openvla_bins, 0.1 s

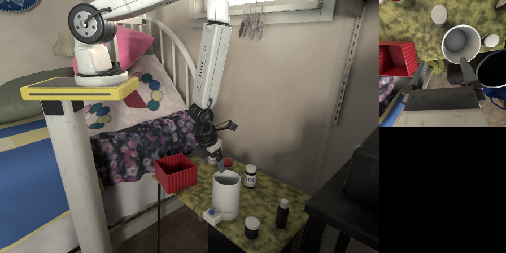R 75 119 743, 23 81 53, 60 31 -73, 68. Camera 1138, -2 -93 -38

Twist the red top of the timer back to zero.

135 121 144 123 129 133 255
